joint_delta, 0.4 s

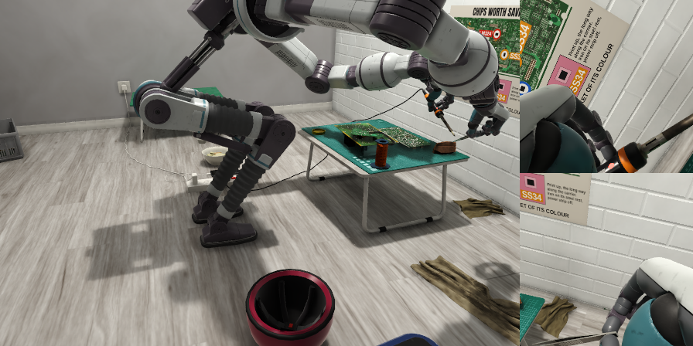R joints 124 82 -104 105 67 -22 50, 768 -452 434, 8 37 -93, 99 -12 3, 0, tips 24 48 133, 28 65 135, 9 56 79. L joints 95 4 -61 86 -8 -93 36, 900 -102 443, 22 45 -86, -97 20 -14, 17, tips 22 -38 154, 32 -76 153, 5 -76 152. Torso joints 58. Base. Camera -276 -1387 843, 28 88 -39, 95 -31 -2

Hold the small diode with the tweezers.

R500500500500500500500501t501507497i501494496m500500500 L500500500500500500500485t500482495i500508498m500506497 B500500500
